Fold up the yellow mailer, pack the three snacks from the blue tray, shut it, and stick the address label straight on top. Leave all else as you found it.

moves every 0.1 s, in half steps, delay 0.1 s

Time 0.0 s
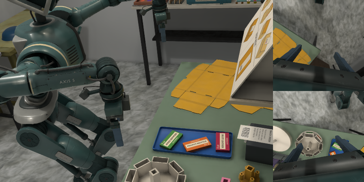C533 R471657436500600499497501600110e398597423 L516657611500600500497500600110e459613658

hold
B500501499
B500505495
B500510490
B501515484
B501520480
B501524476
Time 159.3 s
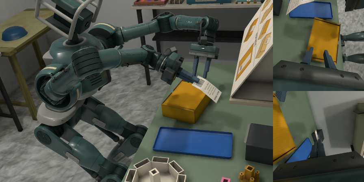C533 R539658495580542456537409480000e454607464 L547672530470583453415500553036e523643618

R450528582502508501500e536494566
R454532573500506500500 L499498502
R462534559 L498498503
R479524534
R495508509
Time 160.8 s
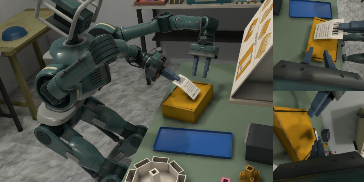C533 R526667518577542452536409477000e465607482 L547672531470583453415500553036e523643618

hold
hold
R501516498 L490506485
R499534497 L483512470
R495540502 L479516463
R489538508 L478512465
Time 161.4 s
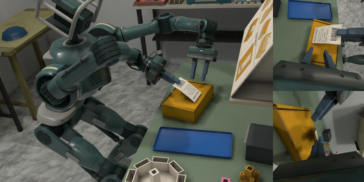C533 R525672518577542452536409478000e466609483 L544674526470583453416500553036e523643617

R486538508 L478512465
R487538507 L478514465
R491534504 L479514463
R493530505 L480514466
R496518503 L482522471
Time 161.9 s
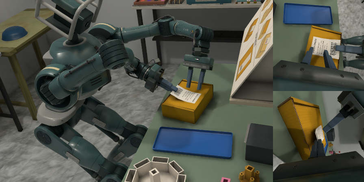C533 R522681520577542452535409478000e471614486 L538678517470583453415500553036e524644610

L485530478e501508487
L492530486e499506497
L497524496
L502516501
hold
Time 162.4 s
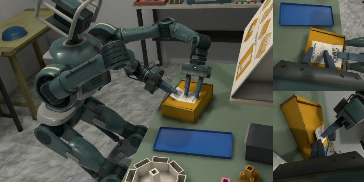C533 R522683520577542452536409478000e472615487 L536683512471583453415501553036e524646608

hold
R499494502500500500514
R499490502
R494490503
R488494505
R482496508
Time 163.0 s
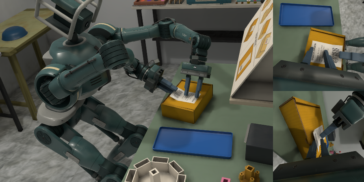C533 R521681520577542452536409478014e471614487 L536683512471583452416501553036e524646608

R469496510
R463488493
R463478468
R470466442e457464446
R477458423 L499512502
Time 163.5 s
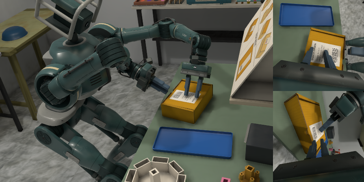C533 R514679520577542452536409478014e469611484 L536683512471583452416501554035e524646608

R481454416 L495494504
R482458421 L486476508
R487474454 L471472518
L462484527
L465504526
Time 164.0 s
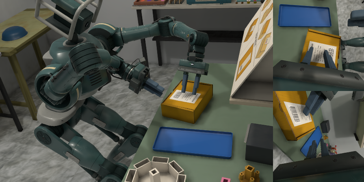C533 R507667500577542453536409477014e452604464 L532679514471583453415500553036e524644611

L471516518
L482526511500502500500
L494530503
L500520500
L500512500
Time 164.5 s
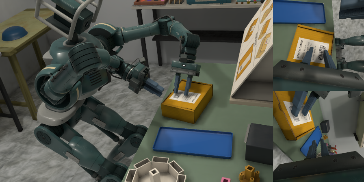C533 R507667500577542452536409477014e452604464 L526683519471583453416501554035e524646617

hold
hold
hold
R510476466500500500536 L502468508
R518450432 L507428520
R517440420 L518416542
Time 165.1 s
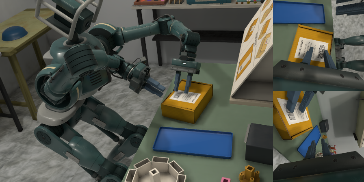C533 R509664495577543452536410477024e449604461 L526679520470583453416500554036e524645618

R518444427498500499500e420502446 L529434567
R511466456 L536450582
L537458585
L540462589e485484551
L535464581
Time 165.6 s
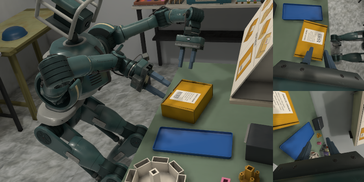C533 R511655482577542452536409478050e433604449 L535663540470583453416500554036e521640629

R500500500 L521478548
L507494516
hold
hold
hold
